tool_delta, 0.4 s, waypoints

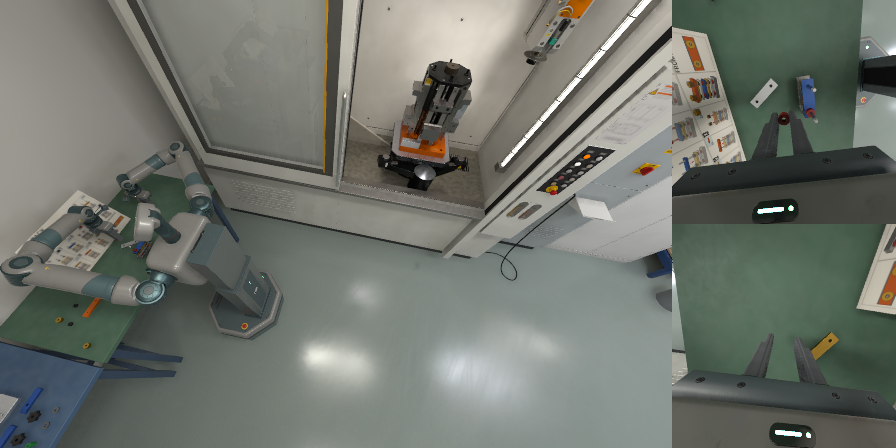R -1159 1383 942, 0 100 0, -98 0 19, 39. L -1195 1304 666, 0 100 0, 98 0 -20, 20. Base. Camera 1460, 5 85 52, 100 -5 0

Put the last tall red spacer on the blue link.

R500500500500500500500 L536559508500500500490 B500500500
